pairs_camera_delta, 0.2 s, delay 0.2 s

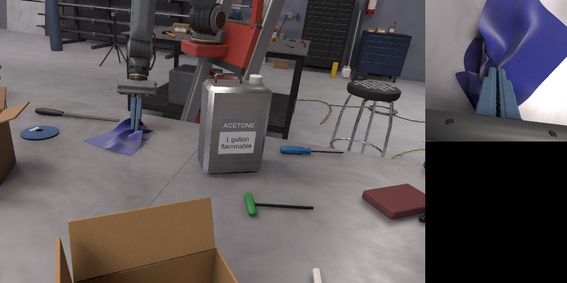R -269 -46 1126, -6 100 -2, -100 -6 -6, 2. Camera 1227, 8 -91 -40

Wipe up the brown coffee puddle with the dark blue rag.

position x=+38 y=+12 z=-15 rotation rx=+1.2 ry=-5.8 rz=-2.3 grip=+2
